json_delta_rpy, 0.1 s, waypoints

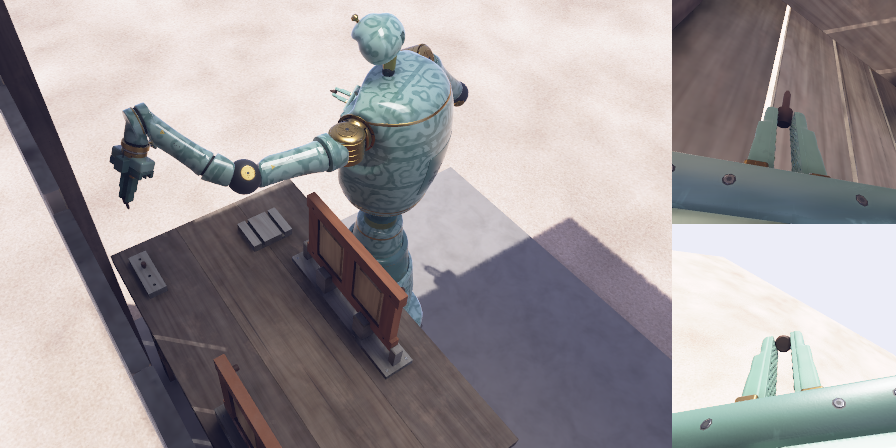R 369 -314 1004, 99 -16 -6, -9 -78 62, 15. L 456 688 1265, 5 46 -89, -99 11 0, 14. Base. Camera -501 1377 2388, 29 -59 -75, -87 -49 4

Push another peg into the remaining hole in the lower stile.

{"right": {"position": {"x": -0.3, "y": -0.4, "z": 0.4}, "grip": 0.00}, "left": {"position": {"x": -0.5, "y": 0.5, "z": -0.2}, "rotation": {"roll": 0.4, "pitch": -0.7, "yaw": -0.7}, "grip": 0.00}, "base": {"forward": -6.6, "left": 2.3, "turn_left": 1.7}}
